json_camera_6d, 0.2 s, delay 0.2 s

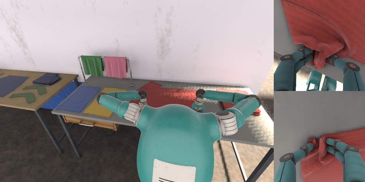R 486 214 1194, 5 83 56, -97 -9 23, 34, tips 0 -24 144, 12 26 145, -12 26 146. L 53 229 1216, 4 86 51, 97 -16 19, 34, tips 0 26 144, 12 -25 145, -12 -25 146. Base. Camera 1683, -6 -83 -55
{"right": {"position": [0.486, 0.214, 1.194], "rotation": [-0.244, 0.556, -0.795, -0.968, -0.094, 0.232], "gripper": 0.034, "thumb": [0.000, -0.024, 0.144], "index": [0.012, 0.026, 0.145], "middle": [-0.012, 0.026, 0.146]}, "left": {"position": [0.053, 0.229, 1.216], "rotation": [-0.241, -0.490, 0.838, 0.970, -0.159, 0.185], "gripper": 0.034, "thumb": [0.000, 0.026, 0.144], "index": [0.012, -0.025, 0.145], "middle": [-0.012, -0.025, 0.146]}, "base": [0.000, 0.000, 0.000]}

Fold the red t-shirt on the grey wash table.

{"right": {"position": [0.486, 0.217, 1.195], "rotation": [-0.244, 0.554, -0.796, -0.968, -0.091, 0.234], "gripper": 0.008, "thumb": [0.000, -0.013, 0.142], "index": [0.012, 0.015, 0.144], "middle": [-0.012, 0.014, 0.145]}, "left": {"position": [0.052, 0.231, 1.217], "rotation": [-0.242, -0.488, 0.839, 0.970, -0.154, 0.190], "gripper": 0.012, "thumb": [0.000, 0.014, 0.142], "index": [0.012, -0.016, 0.144], "middle": [-0.012, -0.016, 0.145]}, "base": [0.000, 0.000, 0.000]}
